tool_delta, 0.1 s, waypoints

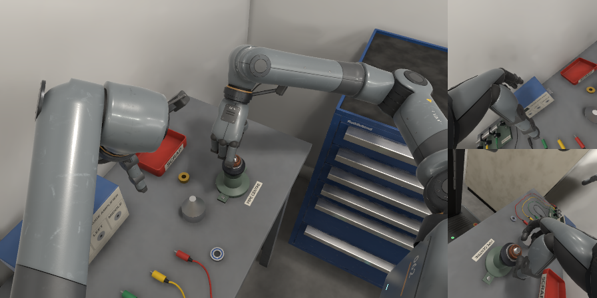R 29 662 533, -1 100 -1, -39 -1 -92, 21, tips 17 20 107, 26 72 108, 6 44 75, -13 41 67. L -179 484 356, 0 100 0, 85 0 -53, 96, tips 17 13 122, 29 -106 123, 6 -107 125, -18 -107 121. Base. Camera 1633, 1 77 64, 100 -1 0

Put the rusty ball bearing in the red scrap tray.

R501499522500500500495t500505499i499496499m500500499r500500499 L501500500 B500500500
